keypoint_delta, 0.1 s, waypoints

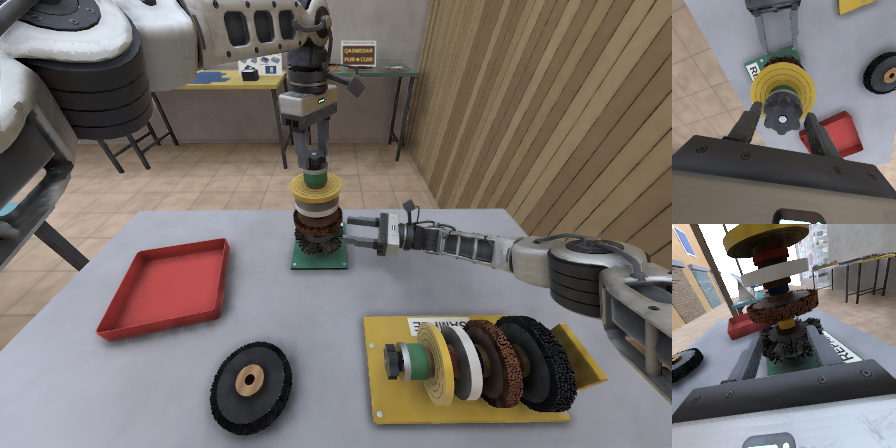R 36 409 436, -98 0 18, 18 0 98, 62. L -46 215 453, 0 100 0, -52 0 -86, 60. Base. Head 0 42. Camera 514, 0 67 75, 100 0 0

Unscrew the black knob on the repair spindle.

R485499505499500503501500502 L499499500472501529529501471 B500500500 E498499
